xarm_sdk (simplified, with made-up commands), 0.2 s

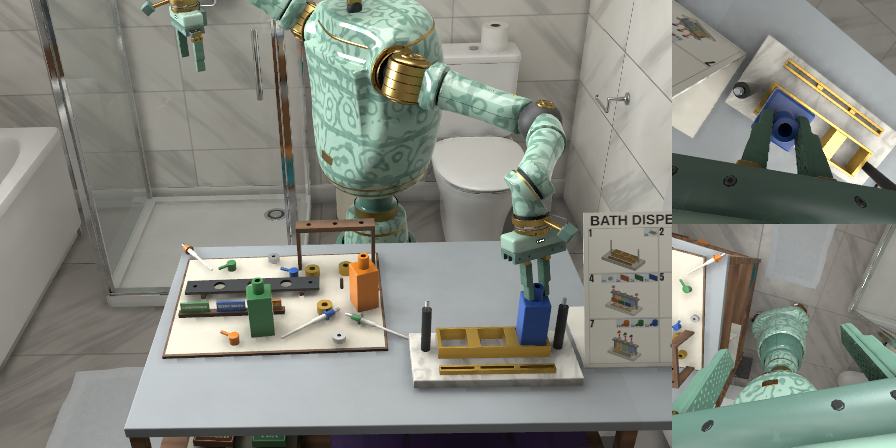R 443 -118 419, -1 0 -100, 0 -100 0, 110. L 100 767 160, 2 27 -96, 99 -11 0, 23. Base. Camera 945 1614 1032, -38 -76 -53, -88 47 -3
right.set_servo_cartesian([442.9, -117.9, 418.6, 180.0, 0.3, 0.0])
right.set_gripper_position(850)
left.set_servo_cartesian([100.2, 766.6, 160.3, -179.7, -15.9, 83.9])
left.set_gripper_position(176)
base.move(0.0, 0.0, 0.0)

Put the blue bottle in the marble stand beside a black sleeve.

right.set_servo_cartesian([442.9, -118.1, 418.6, 180.0, 0.3, 0.0])
left.set_servo_cartesian([100.5, 766.8, 154.9, -179.7, -15.9, 83.9])
left.set_gripper_position(100)
base.move(0.1, -0.1, 0.0)
